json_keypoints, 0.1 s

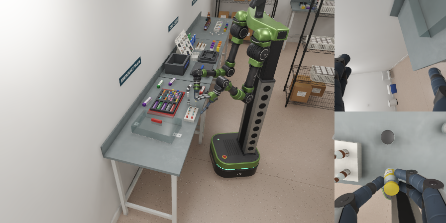R 468 -8 79, 0 0 -100, -16 -99 0, 15, tips 0 -17 145, 12 15 147, -12 15 147. L 528 431 317, 86 40 -33, -31 -11 -94, 126, tips 0 75 145, 12 -74 147, -12 -74 147. Base. Camera 852 1838 1364, -5 -79 -61, -100 7 -2
{"right": {"points": [468.4, -8.1, 198.6, 471.2, 9.9, 78.6, 465.4, -24.9, 78.5], "thumb": [0.0, -17.1, 145.0], "index": [11.5, 15.1, 146.6], "middle": [-11.5, 15.4, 146.7]}, "left": {"points": [425.1, 383.5, 356.6, 505.6, 423.0, 248.4, 550.6, 439.2, 386.5], "thumb": [0.0, 75.2, 145.4], "index": [11.5, -74.1, 146.5], "middle": [-11.5, -74.1, 146.5]}, "base": [0.0, 0.0, 0.000]}

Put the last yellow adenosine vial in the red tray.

{"right": {"points": [512.8, -19.4, 233.0, 513.2, -8.7, 113.0, 511.9, -29.1, 113.0], "thumb": [0.0, -9.6, 142.6], "index": [11.5, 8.4, 144.4], "middle": [-11.5, 8.7, 144.7]}, "left": {"points": [425.5, 383.5, 356.4, 505.9, 423.0, 248.2, 551.0, 439.3, 386.2]}}
